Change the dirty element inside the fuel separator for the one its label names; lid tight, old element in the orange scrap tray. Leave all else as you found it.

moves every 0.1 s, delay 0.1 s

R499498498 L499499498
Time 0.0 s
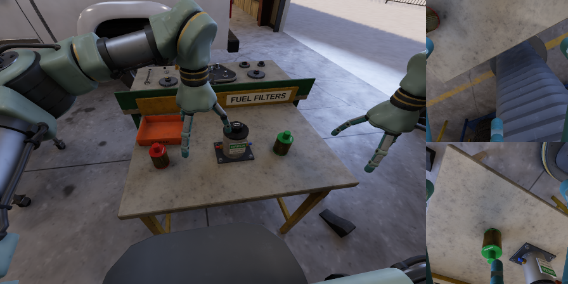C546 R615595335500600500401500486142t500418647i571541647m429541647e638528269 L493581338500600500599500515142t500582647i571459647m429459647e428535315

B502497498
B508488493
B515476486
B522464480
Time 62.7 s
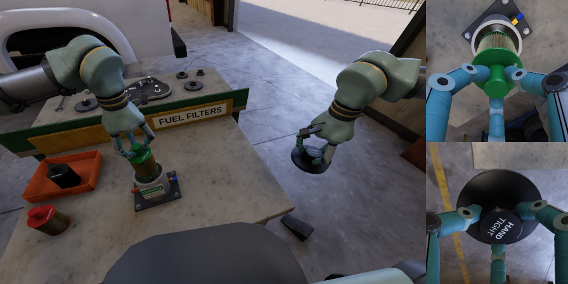C546 R578598331500600501519499598040t500474645i527516646m478515645e632533287 L448592333500600500599500516020t500517646i515491646m483489646e388543296

Rt502522490
Rt502522490 L499502499i462521465m538524465
Rt502522490 L499512498
Rt502522490 L499522498
Rt502522490 L499528498
Rt502522490 L499527499
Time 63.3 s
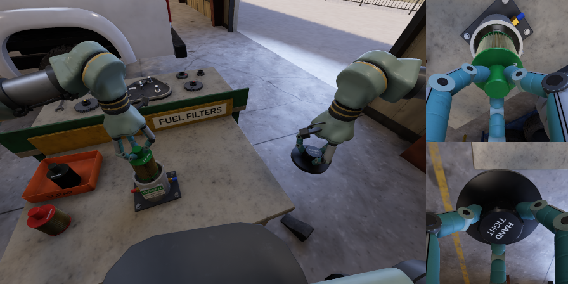C546 R578598331500600501519499598040t500474645i527516646m478515645e632533287 L447596333500600500599500516020t500517646i514491646m482490646e388546296

Rt502522490 L499525499
Rt502522490 L499526498
Rt502522490 L499530498
Rt502522490 L499534498
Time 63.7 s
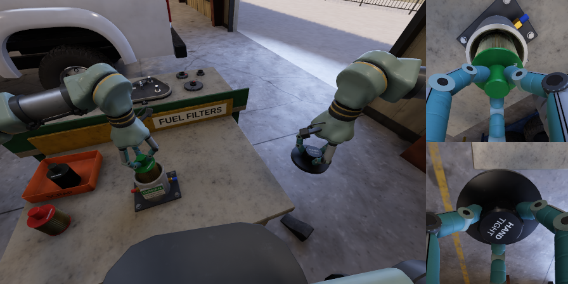C546 R578598331500600501519499598040t500474645i527516646m478515645e632533287 L447606333500600500599500516020t500517646i514491646m482490646e388552296

Rt502522490 L499533499
Rt502522490 L499529499
Rt502522490 L499523498
Rt502522490 L499517498
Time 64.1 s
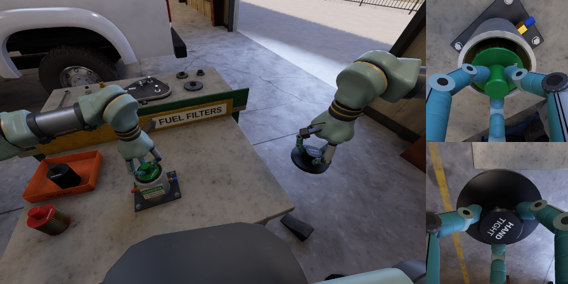C546 R578598331500600501519499598040t500474645i527516646m478515645e632533287 L447617333500600500599500516020t500517646i514491646m482490646e387559296

Rt502522490 L499509498
Rt502522490
Rt502522490
Rt502522490
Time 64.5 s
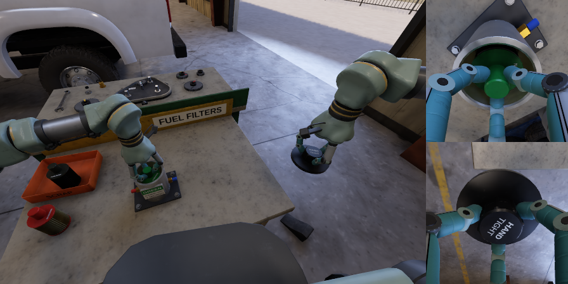C546 R578598331500600501519499598040t500474645i527516646m478515645e632533287 L447621333500600500599500516020t500517646i514491646m482490646e387561296

Rt502522490
R495498499500499500500t502522490 Lt499478488i473516481m528517481
R482498499500497500500t502522490 L499501498500499500500t500495498i493504497m508505497
R466498499500494500500t502522490 Lt500501500i501500500m499500500
R449497499500491500500t502522490 L499501498t500502500i501499500m498499500
R438498499500490500500t502522490 Lt500503500i502498500m497499500
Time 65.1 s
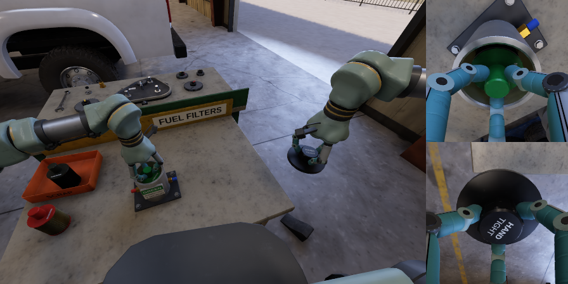C546 R573598332500600501516499599040t500474645i527516646m478515645e630532290 L447621333500600500599500517023t500519646i516491646m482489646e387561296

R431497499500489500500t502522490 Lt500505500i505497500m496498500
R430498499500488500500t502522490 L499495499t500507500i507496500m495497500
R430497499500488501500t502522490 L500483498i505497500m497498500
R431498499500488501500t502522490 L500469498
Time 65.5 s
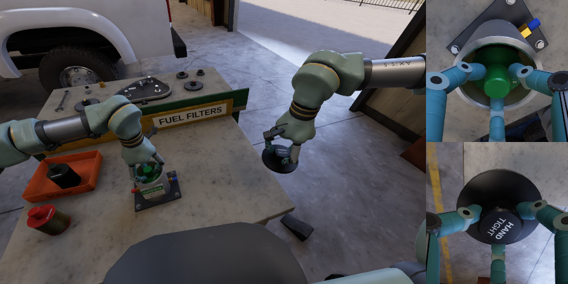C546 R552598332501600500503500600040t500474645i527516646m478515645e616526305 L447622333500600500598500517034t500524646i521487646m477487646e388562296

R431498499500488501500t502522490e438490537 L499457498i501500500e500478501
R431498498500488500500t502522490 L495451495
R431498499500488501500t502522490 L485454487
R431497499500488501500t502522490 L472463478
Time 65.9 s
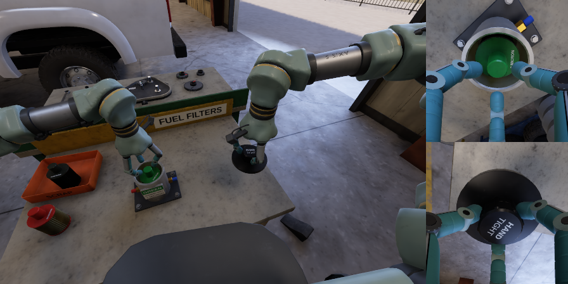C546 R528598332501600500489500599040t500474645i527516646m478515645e595522318 L447610333500600500598500517039t500527646i524486646m476486646e387555295

R431498499500488501500t502522490 L460477469
R431498499500488500500t502522490 L453488464
R431498499500488500500t502522490 L450494461
R432498499501488500500t502522490 L449496460
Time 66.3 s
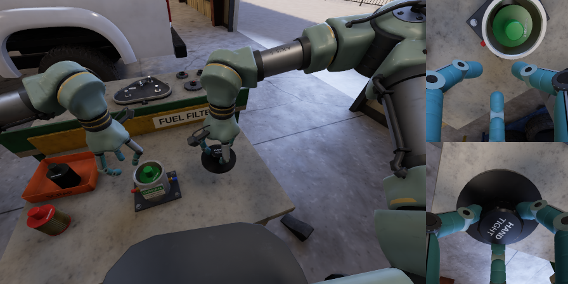C546 R505598332500600500475501597040t500474645i527516646m478515645e573521326 L436600324500600500599500517039t500527646i524486646m476486646e377549285

R432498499501488501500t502522490 L449497460
R433498499501488501500t502522490 L450497461
R433498500500489501500t502522490 L451497461
R434498500500489501500t502522490 L451496461
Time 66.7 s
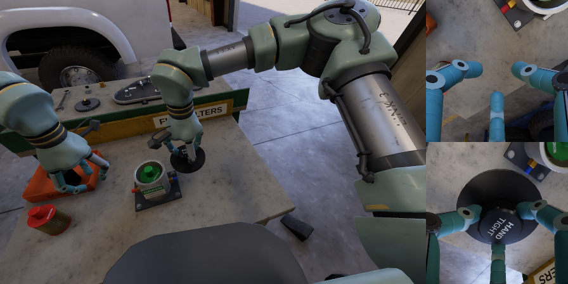C546 R481598332501600500462500592040t500474645i527516646m478515645e550522328 L418600311501600500599499517039t500527646i524486646m476486646e366548265

R434498500500489501500t502522490 L451496461500501501500
R438502499500489501500t502522490 L453496463
R450513499501491501500t502522490 L461497468
R466525499501493501500t502522490 L471497476
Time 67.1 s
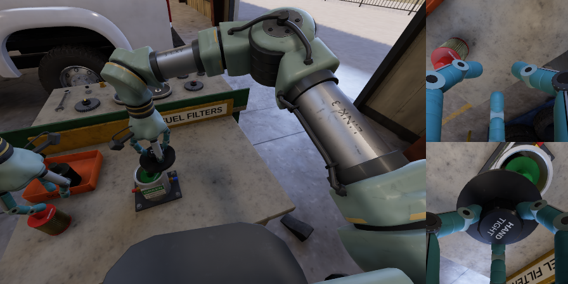C546 R459598333500600500450501587040t500474645i527516646m478515645e528525325 L401599298500600500599500517039t500527646i524486646m476486646e359549243

R483532500t502522490 L485498487
R495529500t502522490
R501518500t502522490 L501498499
R502507499500500500500t502522490
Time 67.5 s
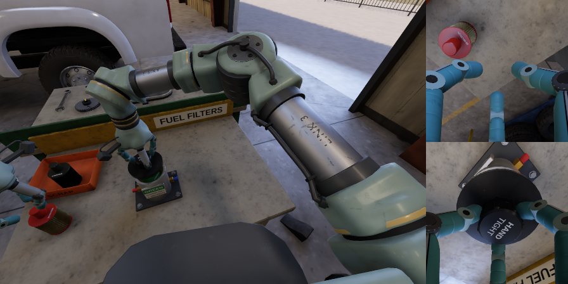C545 R450607333500600500445500583040t500474645i527516646m478515645e518533324 L394599293500600500599500516039t500527646i524486646m476486646e358551234

Rt502522490
Rt502522490
Rt502522490
Rt502522490
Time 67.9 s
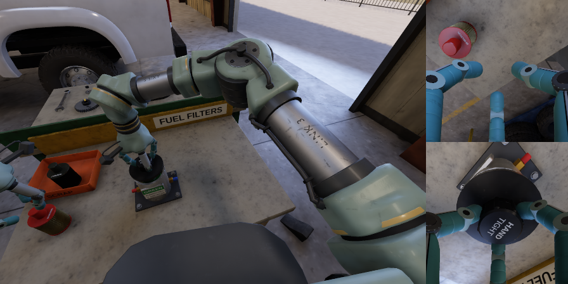C546 R449610333500600500444500583040t500474645i527516646m478515645e518534323 L393599293500600500599500516039t500527646i524486646m476486646e358551233

Rt502522490
R503498500t502522490 L503498500
R504498500t502522490 L504497500
Rt502522490 L504497500
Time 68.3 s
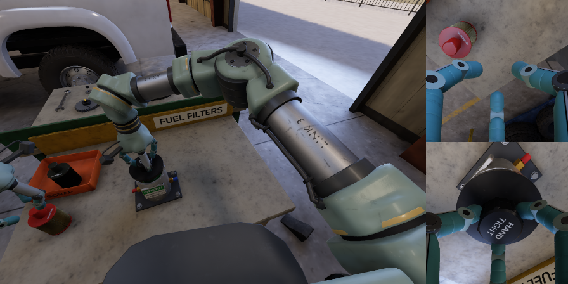C546 R449610333500600500444500583040t500474645i527516646m478515645e518534323 L393599293500600500599500516039t500527646i524486646m476486646e358551233

Rt502521490
Rt502521490
Rt502522490
Rt502522490
R501499499t502522490
R501502498t502521490
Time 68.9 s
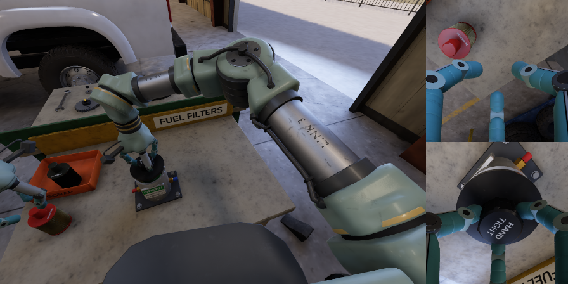C546 R450610333500600500444500583040t500474645i527516646m478515645e518534324 L394598293500600500599500516039t500527646i524486646m476486646e358550234

R501505498t502521490
R501508498t502521490
R501509499500501500500t502522490
R501507499500506500500t502522490
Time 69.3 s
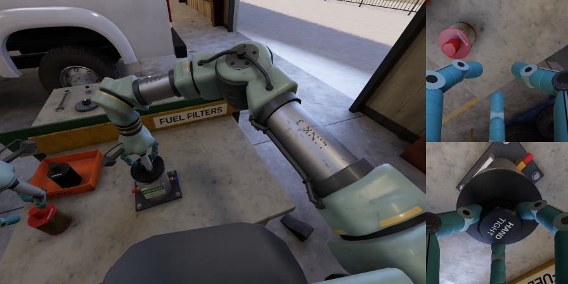C546 R450612333500600500444500583040t500474645i527516646m478515645e518535324 L394598293500600500599500516039t500527646i524486646m476486646e358550234

R501504499500514500500t502521490
R502502499500532500500t502522490
R502502499500550500500t502522490
R502502500500563500500t502522490
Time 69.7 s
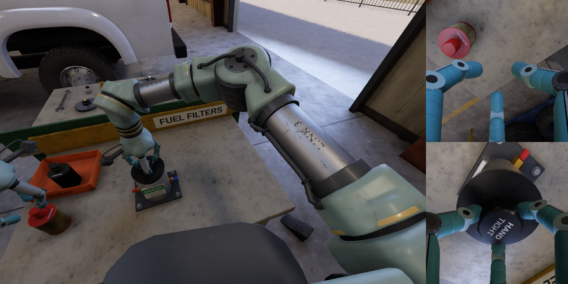C545 R449613333500600500464500593040t500474645i527516645m478515645e518537324 L394598293500600500599500516039t500527646i524486646m476486646e358550234

R502502500500568500500t502522490
R502502501500570500500t502522490
R502502501500570500500t502522490
R503502502500570499500t502522490
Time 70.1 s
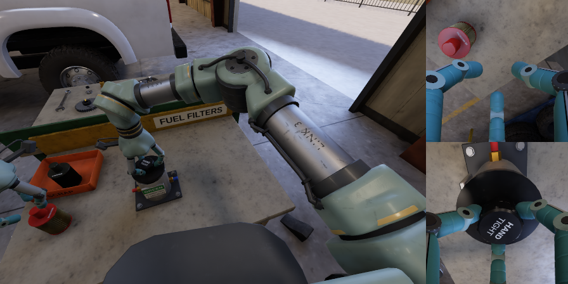C545 R449613333500600500539500592040t500474645i527516645m478515645e518537325 L394598293500600500599500516039t500527646i524486646m476486646e358550235

R503502502500570499500t502522490
R504502502500570499500t502522490e501511502
R504502502500571500500t502522490e500510502
R505502502500571500500t502522490e501512503
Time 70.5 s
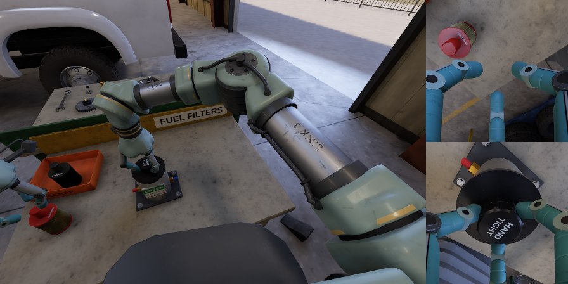C545 R449614333500600500594500535040t500473645i527515645m478514645e518539325 L394598293500600500599500516039t500527646i524486646m476486646e358550235

R505502502500571500500t502523490
R506502502500570499500t502523490
R506502502500570499500t502523489
R507502501500570499500t502523489
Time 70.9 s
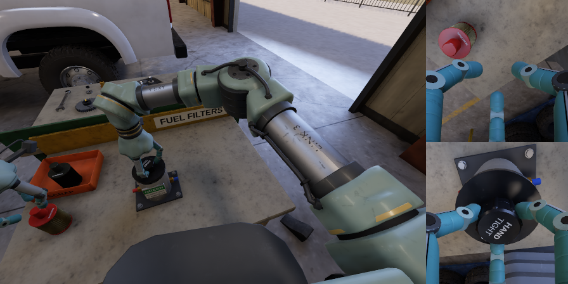C545 R449614333499600500590501457040t500472645i526515645m477513645e519542326 L395599293500600500599500516039t500527646i524486646m476486646e358550235

R507502501500570499500t502523489
R507502500499570499500t502523490
R507501500499571499500t502523489i457478466 L503498499500500500500
R508501499499571499500t502523490i457478467
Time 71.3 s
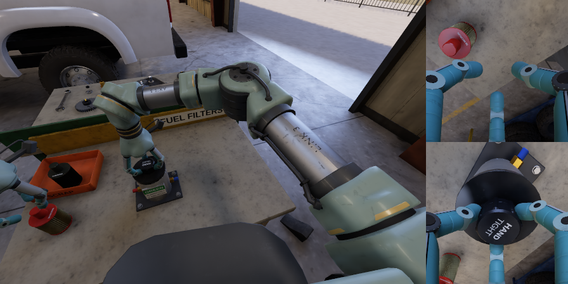C546 R449614333499600500531501405040t500473645i526516645m477513645e520544326 L395599293500600500599500516039t500527646i524486646m476486646e359550235

R507502499499571499500t502523489i457478466
R507502498499570499500t502523489
R507501497499570499500t502523490i458477467
R506501497499570499500t502522490i459476468m539492478
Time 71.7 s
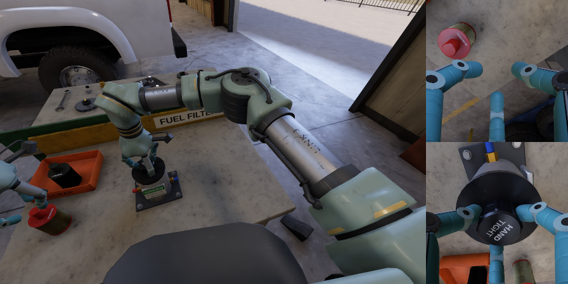C546 R449614334499600500452500412040t500474645i524518645m476514645e520546326 L395599293500600500599500516039t500527646i524486646m476486646e358550234

R505501496499570499500t502522490e497515500 L501498499
R504501496499570499500t502521490e499518500
R504502496499566499500t501516493i466480478m531489484e499518500
R504501497499548499500t500506498i487493495m511497497e497511499 Le500501501
